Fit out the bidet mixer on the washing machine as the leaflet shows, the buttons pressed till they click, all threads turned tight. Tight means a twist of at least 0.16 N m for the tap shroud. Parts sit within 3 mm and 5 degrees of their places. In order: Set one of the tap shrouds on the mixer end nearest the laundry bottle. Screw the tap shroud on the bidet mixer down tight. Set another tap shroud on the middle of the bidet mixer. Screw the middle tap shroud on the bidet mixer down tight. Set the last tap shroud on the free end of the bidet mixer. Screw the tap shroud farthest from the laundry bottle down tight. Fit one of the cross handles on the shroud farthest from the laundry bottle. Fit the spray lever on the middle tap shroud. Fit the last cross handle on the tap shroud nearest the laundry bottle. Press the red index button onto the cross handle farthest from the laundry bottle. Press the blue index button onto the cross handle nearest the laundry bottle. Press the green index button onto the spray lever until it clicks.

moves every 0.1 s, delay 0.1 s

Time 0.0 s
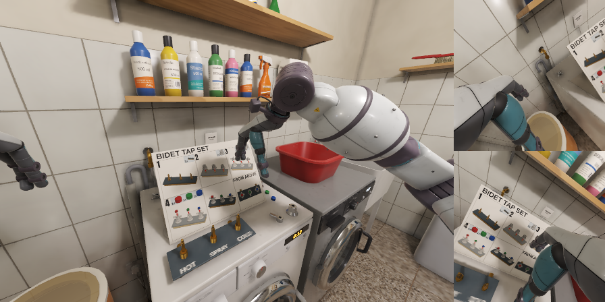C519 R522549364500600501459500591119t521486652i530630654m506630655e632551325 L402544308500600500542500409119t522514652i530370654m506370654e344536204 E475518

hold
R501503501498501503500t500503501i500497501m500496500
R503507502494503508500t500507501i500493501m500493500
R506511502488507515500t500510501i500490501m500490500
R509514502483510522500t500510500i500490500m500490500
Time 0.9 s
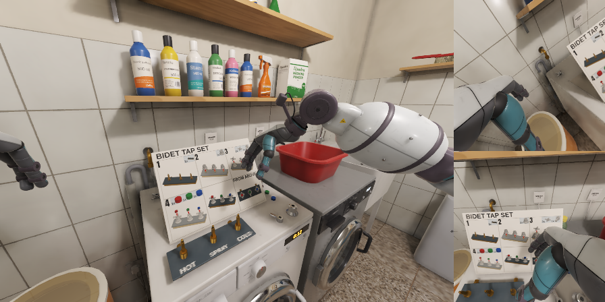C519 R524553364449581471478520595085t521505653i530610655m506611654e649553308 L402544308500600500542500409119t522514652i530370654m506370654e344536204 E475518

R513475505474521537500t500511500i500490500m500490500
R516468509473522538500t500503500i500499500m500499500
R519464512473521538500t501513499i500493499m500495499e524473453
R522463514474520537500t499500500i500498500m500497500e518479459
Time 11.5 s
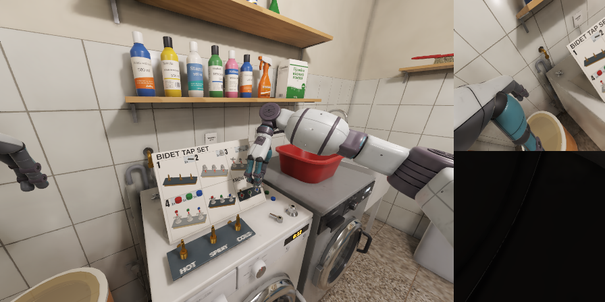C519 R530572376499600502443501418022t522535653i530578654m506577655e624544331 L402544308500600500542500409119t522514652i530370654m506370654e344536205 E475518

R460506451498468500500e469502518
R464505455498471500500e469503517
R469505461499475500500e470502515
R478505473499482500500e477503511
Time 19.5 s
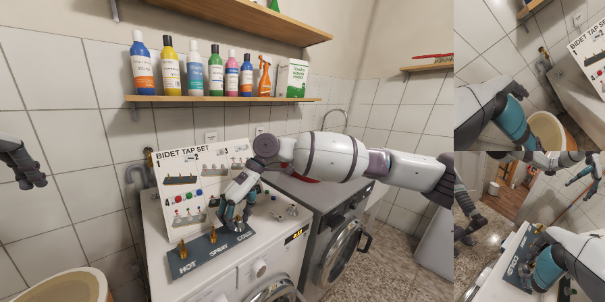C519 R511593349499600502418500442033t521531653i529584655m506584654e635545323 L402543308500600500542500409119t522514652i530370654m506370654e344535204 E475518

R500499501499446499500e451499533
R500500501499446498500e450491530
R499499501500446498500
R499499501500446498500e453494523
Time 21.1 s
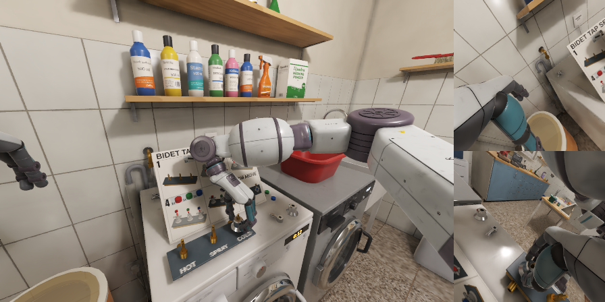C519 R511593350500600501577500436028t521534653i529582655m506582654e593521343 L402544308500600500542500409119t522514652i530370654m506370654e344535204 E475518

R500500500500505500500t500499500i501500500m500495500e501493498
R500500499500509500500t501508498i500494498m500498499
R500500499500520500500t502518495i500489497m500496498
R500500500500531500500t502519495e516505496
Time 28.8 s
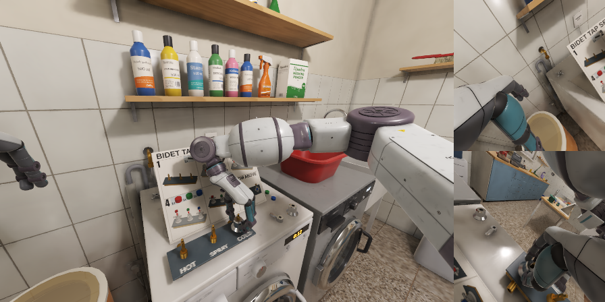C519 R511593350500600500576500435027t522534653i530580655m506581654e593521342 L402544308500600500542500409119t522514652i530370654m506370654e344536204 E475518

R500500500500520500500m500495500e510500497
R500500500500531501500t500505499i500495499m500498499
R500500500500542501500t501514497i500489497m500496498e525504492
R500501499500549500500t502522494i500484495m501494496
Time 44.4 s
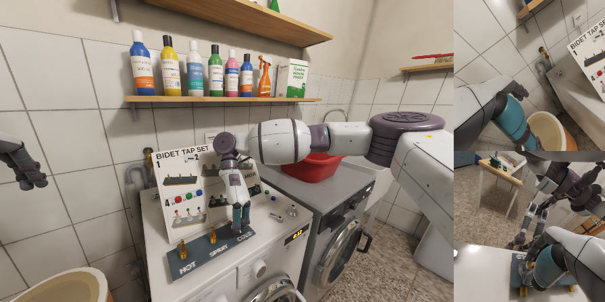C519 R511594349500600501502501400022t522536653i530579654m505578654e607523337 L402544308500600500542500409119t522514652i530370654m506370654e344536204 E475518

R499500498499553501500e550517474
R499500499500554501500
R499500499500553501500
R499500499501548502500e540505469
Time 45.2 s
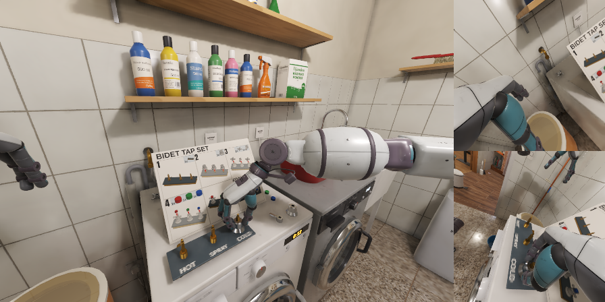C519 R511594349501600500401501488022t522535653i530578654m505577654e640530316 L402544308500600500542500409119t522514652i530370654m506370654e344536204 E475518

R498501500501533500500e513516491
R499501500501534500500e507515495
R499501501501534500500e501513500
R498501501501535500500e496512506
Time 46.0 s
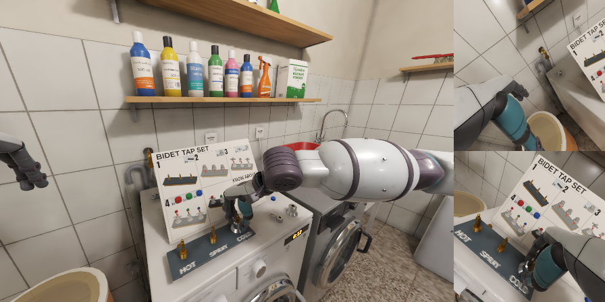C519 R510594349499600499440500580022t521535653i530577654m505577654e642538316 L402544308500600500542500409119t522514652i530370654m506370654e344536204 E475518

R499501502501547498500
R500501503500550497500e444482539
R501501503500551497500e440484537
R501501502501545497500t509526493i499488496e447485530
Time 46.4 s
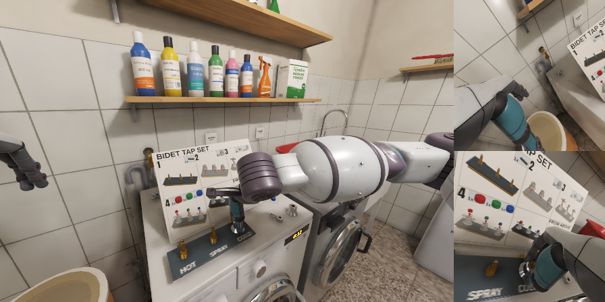C519 R510595350498600499504501600022t516535653i531576654m505579655e626533329 L402545308500600500542500409119t522514652i530370654m506370654e344536204 E475518

R503501501500534497500e458479518
R504501500500519497500t510526493m501488496
R503500500500508498500t512526493i498491497
hold
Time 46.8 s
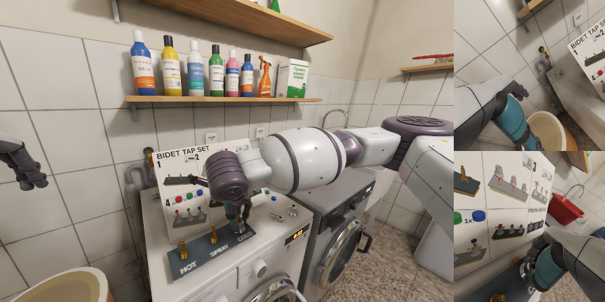C519 R510594350498600501551500586021t515535653i531574654m506580655e610525337 L402544308500600500542500409119t522514652i530370654m506370654e344536204 E475518

R503501500t513527492
Rt510519495i499493497m500492497
Rt503506499i500498499m500498499
Rt495499500i500501500m500501500
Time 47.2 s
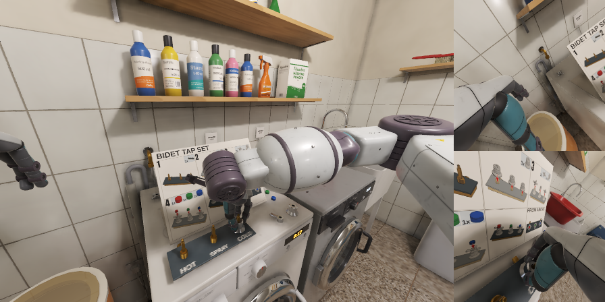C519 R510594350498600501552500585021t520536653i530574654m506580655e609525337 L402544308500600500542500409119t522514652i530370654m506370654e344536204 E475518

hold
Rt496499499i500501500m500501500
Rt497500499i500501500m500501500
Rt498498499i500503500m500504500
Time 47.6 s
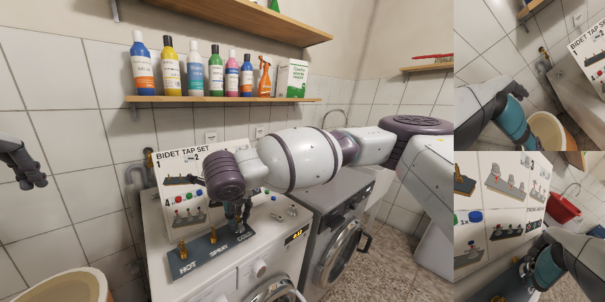C519 R510594350499600501553500585026t517532653i531576654m506581655e609525337 L402544308500600500542500409119t522514652i530370654m506370654e344536204 E475518

Rt501495500i500509501m500506500
Rt504491500i499514500m500508499
Rt505493500i499512500m500507499
Rt504497500i499506500
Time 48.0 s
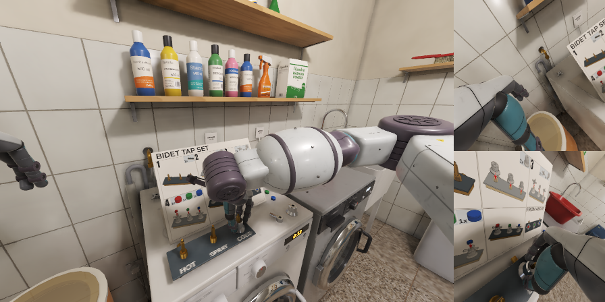C519 R510594350499600501553500585039t517527653i531586654m506587655e609525337 L402544308500600500542500409119t522514652i530370654m506370654e344536204 E475518

Ri500501500
R500497500
R500489500i500499500
R500481500e502490497
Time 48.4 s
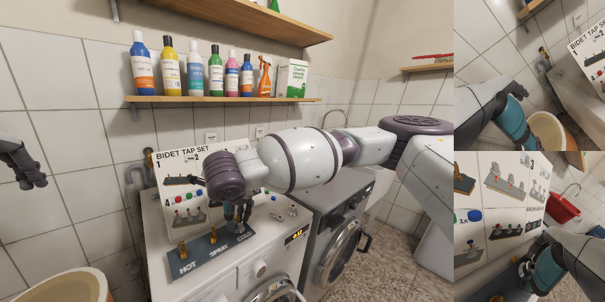C519 R510594350499600501553500585048t521524653i530592654m506592654e609525337 L402544308500600500542500409119t522514652i530370654m506370654e344536204 E475518

R500474500500499500500t501501500e503485495
R502473501500498500500
R506479503500495500500
R512487506500490500500
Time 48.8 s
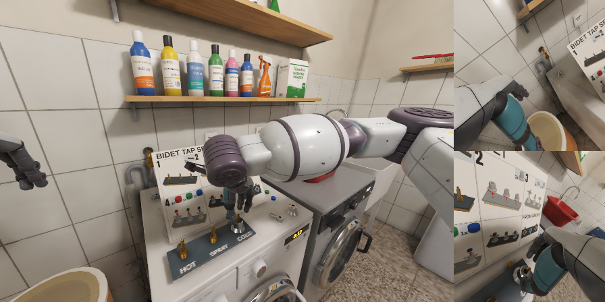C519 R511584350499600501551500586047t521525653i530591654m506592654e610520335 L402544308500600500542500409119t522514652i530370654m506370654e344536204 E475518

R518491509500485500500
R525495511499479500500e546511473
R532500514500473500500e561516461
R537504517500469501500e566527452
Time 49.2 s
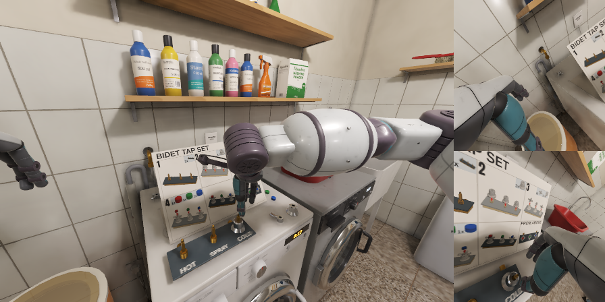C519 R518580354500600500532500595047t521525653i530591654m506592654e624523327 L402544308500600500542500409119t522514652i530370654m506370654e344536204 E475518

R539506518500467501500e564535447
R539506519500467502500
R538507519500467502500
R538507518500467502500
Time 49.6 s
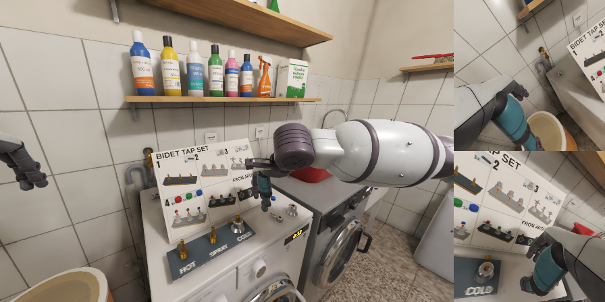C519 R534582361501600500485500599047t521525653i530591654m506592654e650535307 L402544308500600500542500409119t522514652i530370654m506370654e344536204 E475518

R537506518500468502500
R536505518500469502500
R536506518500469501500
R536506518500469501500
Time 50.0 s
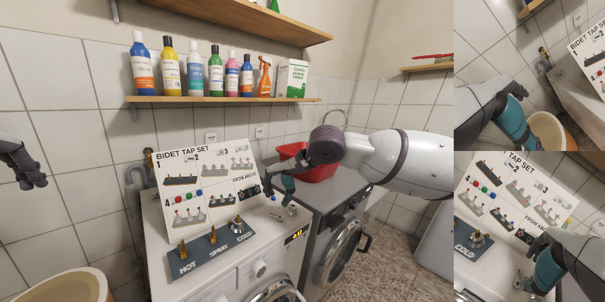C519 R549584369500600500441500581047t521525653i530591654m506592654e662546290 L402544308500600500542500409119t522514652i530370654m506370654e344536204 E475518

R535506518500470501500
R531506516500473501500
R527506513500477501500
R518509509499485500500
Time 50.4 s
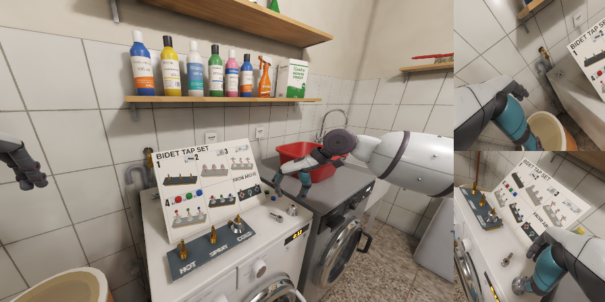C519 R564587376500600501412499548046t521525653i530591654m506592654e665549285 L402544308500600500542500409119t522514652i530370654m506370654e344536204 E475518

R508513505499493499500
R502510501500497499500
R501504500
hold
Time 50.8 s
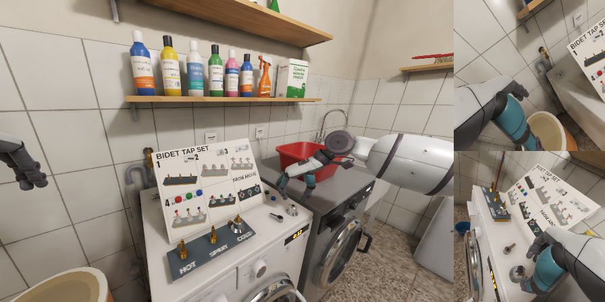C519 R569591378500600501406500534046t521525653i530591654m506592654e665549285 L402544308500600500542500409119t522514652i530370654m506370654e344536204 E475518

R500500500
hold
R498506499499500500500
R497515496
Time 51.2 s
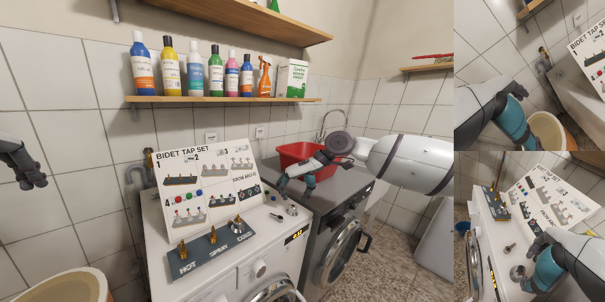C519 R569591378500600501406500534046t521525653i530591654m506592654e665549285 L402544308500600500542500409119t522514652i530370654m506370654e344536204 E475518

R497521496499501500500
R499521497
R500519498
R500514499
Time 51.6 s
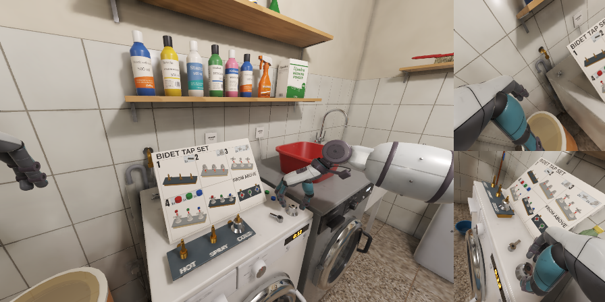C519 R568600377500600499406500535046t521525653i530591654m506592654e665549285 L402544308500600500542500409119t522514652i530370654m506370654e344536204 E475518

R500509500
hold
hold
hold
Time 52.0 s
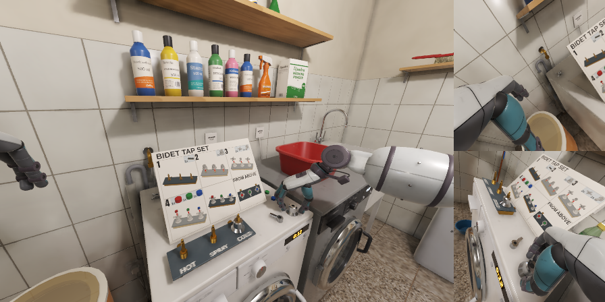C519 R568603377500600499406500535046t521525653i530591654m506592654e665550285 L402544308500600500542500409119t522514652i530370654m506370654e344536204 E475518

Rt500502500i500499500m500498500
Rt500504500i500496500m500495500
hold
Rt500504500i500496500m500495500
Rt500503500i500496500m500495500
Rt500503500i500496500m500495500
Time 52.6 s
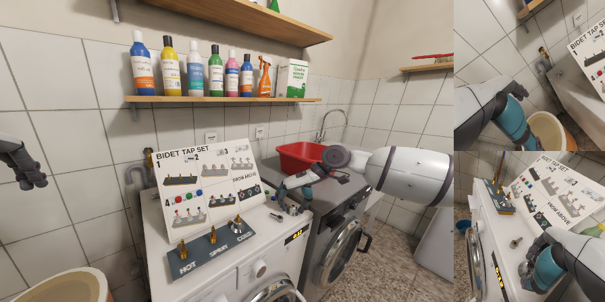C519 R568603377500600499406500535038t522529653i530587654m506587654e665550285 L402544308500600500542500409119t522514652i530370654m506370654e344536204 E475518

Rt500503500i500496500m500495500
Rt500503500i500496500m500495500
Rt500504500i500496500m500495500
Rt500504500i500496500m500495500
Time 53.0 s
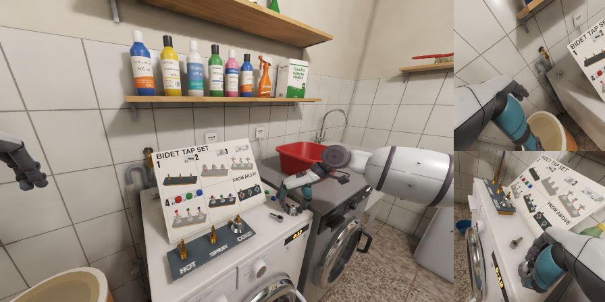C519 R568603377500600499406500535029t522532653i530582654m506580654e665550285 L402544308500600500542500409119t522514652i530370654m506370654e344536204 E475518

Rt500499500i500496500m500500499
Rt500502499i500499500m500499499
Rt501512497i500495498m500496498
Rt501518496i500492497m500494498
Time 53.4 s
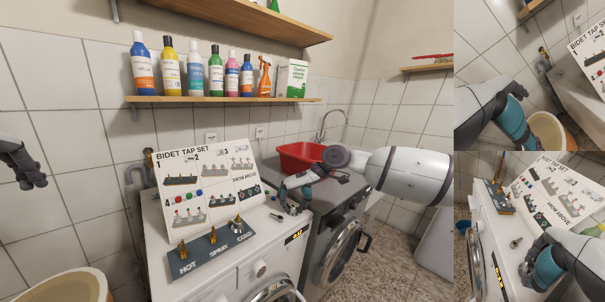C519 R568603377500600499406500535026t522532653i530579655m506578654e665550285 L402544308500600500542500409119t522514652i530370654m506370654e344536204 E475518

R500497500t501515497
R500490500501500500500t501515496i499491497
R498482499501499500500
R494479497500495500500
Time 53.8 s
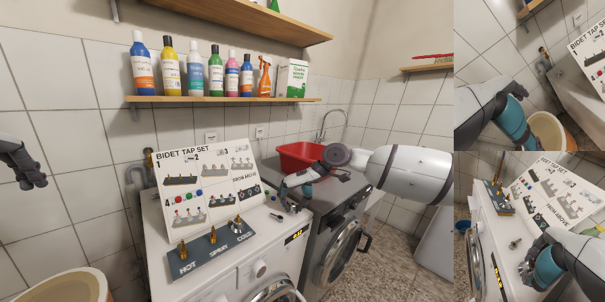C519 R568600377500600500406500535023t522535653i530579654m505577654e665549284 L402544308500600500542500409119t522514652i530370654m506370654e344536204 E475518

R488478494500491500500t501516496i500489497m501494498
R480477490500485500500t502518495i500488496
R472474486500478500500t502521494i500486496m501492497
R463469482499470500500
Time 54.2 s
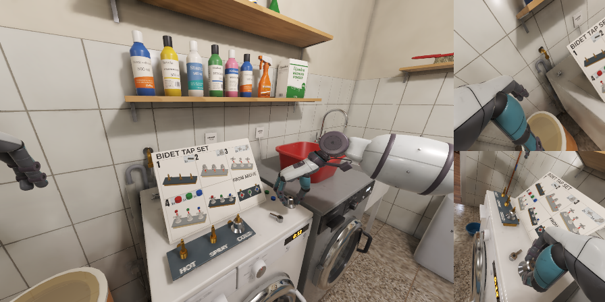C519 R562590373500600501402499518023t522535653i530579654m506577654e663548288 L402544308500600500542500409119t522514652i530370654m506370654e344536204 E475518

R455467478499465500500
R449471475499461500500e465476546
R446479473499457500500e458473549
R444489472500455500500
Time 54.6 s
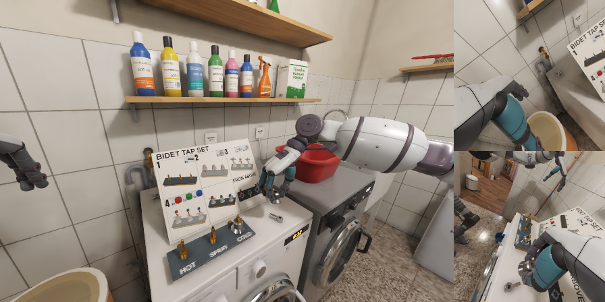C519 R542578364499600501406500465022t522536653i531579654m506577654e653541304 L402544308500600500542500409119t522514652i530370654m506370654e344536204 E475518

R443497472499455499500
R441499472499454499500e438483551
R441499471499454500500e431482548
R441498470499454500500e425484544
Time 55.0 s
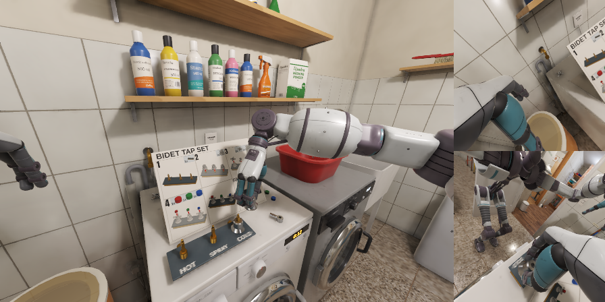C519 R518576352499600501449501414022t521536653i531579654m506577654e630532325 L402544308500600500542500409119t522514652i530370654m506370654e344536204 E475518

R444497471499456499500e423486538
R450496475500461499500e427489530
R459497479500468500500e438492521
R473500486500478500500e459495512
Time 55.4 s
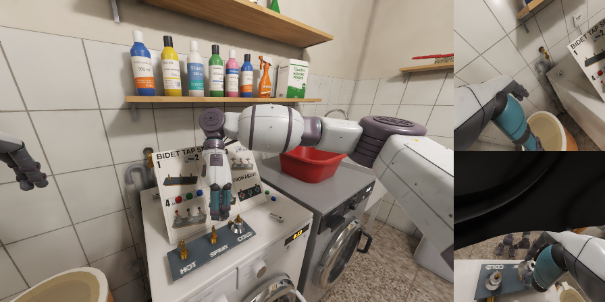C519 R496575340500600500508500400022t521536653i531579654m506577654e599526341 L402544308500600500542500409119t522514652i530370654m506370654e344536204 E475518

R485502492500488500500
R494502497500495500500
hold
hold
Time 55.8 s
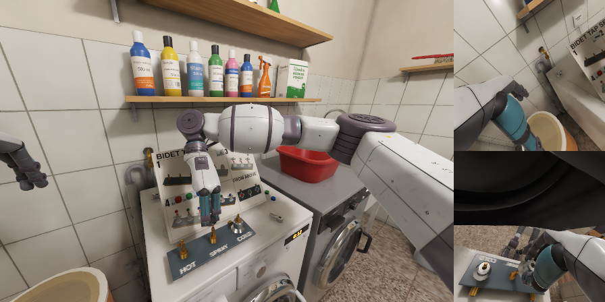C519 R489575337500600500525500403022t521536653i531578654m506577654e586525345 L402544308500600500542500409119t522514652i530370654m506370654e344536204 E475518

hold
R504506501
R508512502
R507519502t503521494
R504522502e503510501
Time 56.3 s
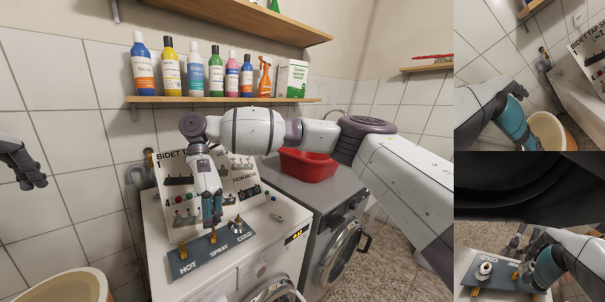C519 R491578338500600500524500403022t521536653i531578654m506577654e588527345 L402544308500600500542500409119t522514652i530370654m506370654e344536204 E475518

R501524501e501508501
R500523500e501509501
R499521499e501508501
R500518500
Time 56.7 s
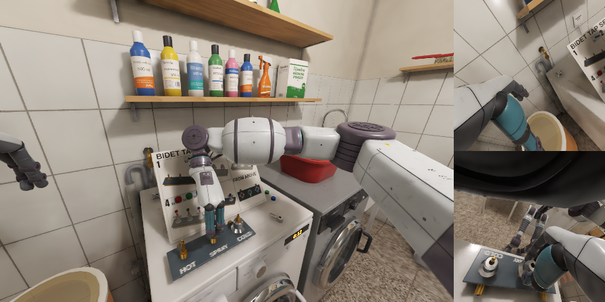C519 R492588338500600500524500403022t522536653i531579654m506577654e589531346 L402544308500600500542500409119t522514652i530370654m506370654e344536204 E475518

R500513500
R500512500
R500510501500500500500
R500503501500501500500
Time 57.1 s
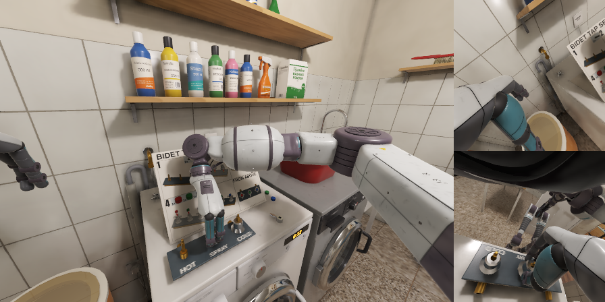C519 R492594338500600500524500403022t522535653i531578654m506577654e588534346 L402544308500600500542500409119t522514652i530370654m506370654e344536204 E475518

R501503500500505500500
R501503500501511500500
R501503500501521499500e520498494
R501503499501531499500
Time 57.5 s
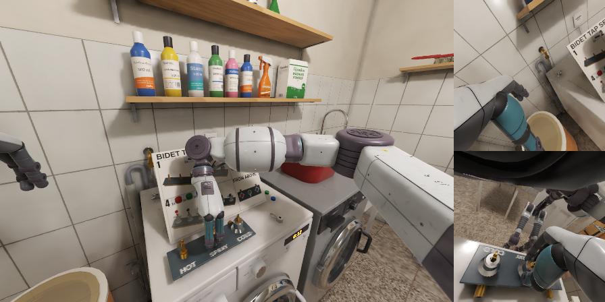C519 R492594338499600499517499401023t523535653i531578654m506577653e591535346 L402544308500600500542500409119t522514652i530370654m506370654e344536204 E475518

R501503499500541500500e540500486
R501503499500549500500
R500503499500552500500e550500478
R500503499500552500500
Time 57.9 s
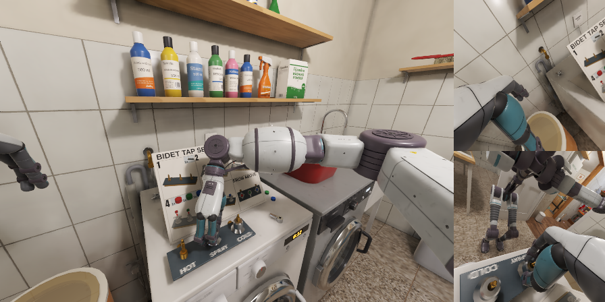C519 R492595338500600500461500408023t522534653i531577654m506577653e605534340 L402545308500600500542500409119t522514652i530370654m506370654e344536204 E475518

R500503499500549500500e542496476 Le499500500
R500504498500545500500
R500504498500541500500
R500504499500537500500e521492484
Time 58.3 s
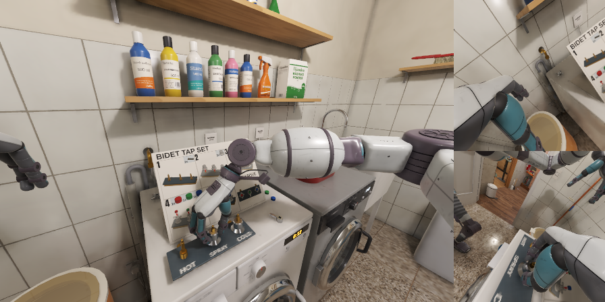C519 R491594338500600500410500457023t522534653i531577654m506577653e622532331 L402544308500600500542500409119t522514652i530370654m506370654e344536204 E475518

R500504499500535500500e514488487
R500504499500534499500
R500504498499533499500e507498495
R499504498499532499500e502510501
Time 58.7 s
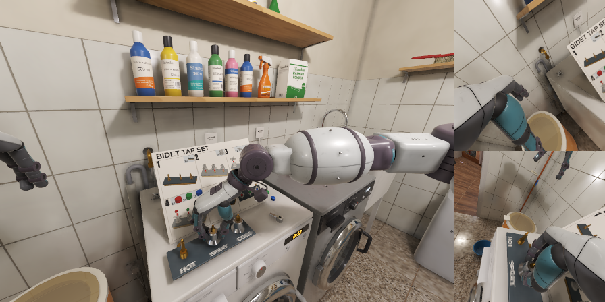C519 R491594338499600500400499508023t521534653i531577654m506577653e629528325 L402544308500600500542500409119t522514652i530370654m506370654e344536204 E475518

R499505499500533499500
R499505499500536499500t505523493
R499504499499537499500
R499505499499539499500
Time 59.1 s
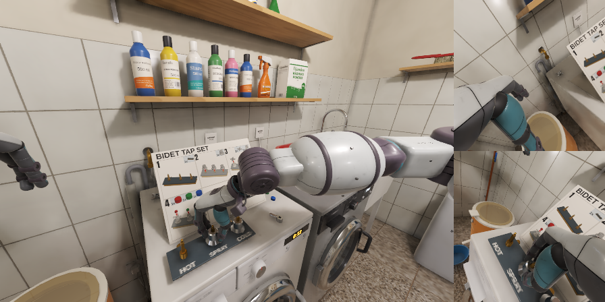C519 R491594338499600501416499554023t521534653i531577654m506577653e628530326 L402544308500600500542500409119t522514652i530370654m506370654e344536204 E475518

R499505499499542499500e463486521
R499505499499545499500t502523493m500493498e451481524
R499505500499549498500e441481527
R499504500499549498500e436486526
